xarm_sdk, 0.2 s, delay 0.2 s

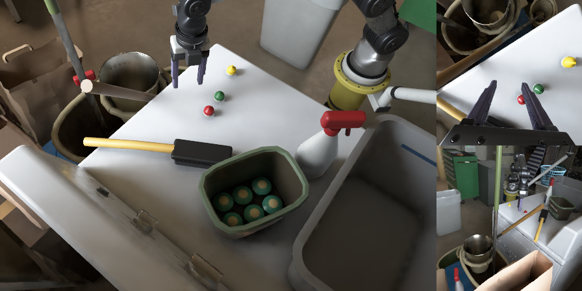R 559 100 989, 7 -2 -100, -99 -16 -7, 52. Camera 591 666 1637, -11 -49 -86, -99 13 5
arm.set_servo_cartesian([558.6, 99.6, 989.3, -176.3, -1.9, -81.1])
arm.set_gripper_position(557)

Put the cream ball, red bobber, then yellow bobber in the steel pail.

arm.set_servo_cartesian([511.0, 152.5, 983.0, -179.9, -0.1, -88.6])
